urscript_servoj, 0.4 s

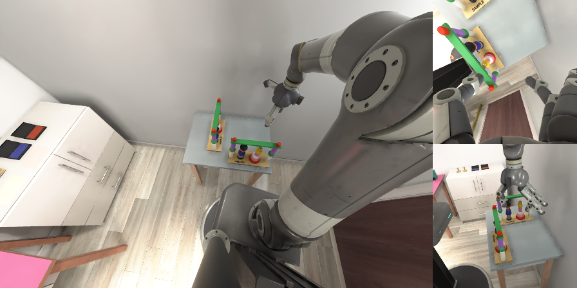R joints -18 10 -13 112 -16 68 9, 516 50 329, 0 0 -100, 91 -41 0, 89, tips 0 -57 176, 30 125 157, 0 55 178, -30 125 157. Torso joints 771. Camera 2 177 872, 46 15 -88, 31 -95 0
servoj([-0.3161, 0.1775, -0.2267, 1.9576, -0.2840, 1.1911, 0.1617])
rq_move(106)
set_thumb([0.000, -0.057, 0.176])
set_index([0.030, 0.125, 0.157])
set_middle([0.000, 0.055, 0.178])
set_ring([-0.030, 0.125, 0.157])
set_torso([0.771])

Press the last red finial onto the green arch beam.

servoj([-0.3248, 0.2239, -0.2242, 1.9496, -0.2568, 1.1459, 0.2333])
set_thumb([0.000, -0.058, 0.176])
